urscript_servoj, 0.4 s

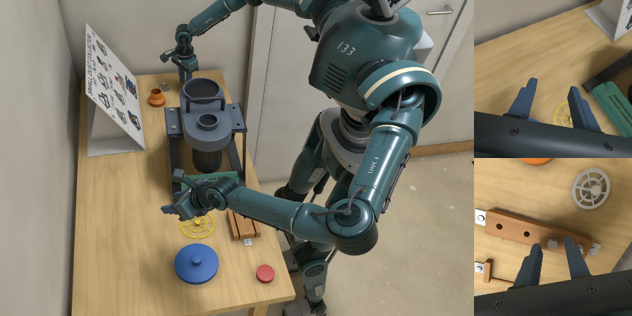R joints 67 63 -110 56 -74 51 -41, 419 -556 43, -1 1 -100, 50 -87 -1, 32. L joints 70 52 -95 97 -113 25 9, 550 153 186, 51 -51 -69, -71 -71 0, 45. Torso joints 491. Base. Camera 598 860 1084, -20 -67 -72, -97 22 6
servoj([1.1648, 1.0978, -1.9185, 0.9822, -1.2925, 0.8887, -0.7074]) # right
rq_move(181) # right
servoj([1.2161, 0.9007, -1.6608, 1.7001, -1.9672, 0.4381, 0.1582]) # left
rq_move(151) # left
set_torso([0.491])
set_base([0.000, 0.000, 0.0000])

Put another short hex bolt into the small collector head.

servoj([1.1344, 1.0725, -1.9117, 0.9447, -1.2740, 0.8708, -0.7247]) # right
set_base([0.000, 0.000, -0.0001])
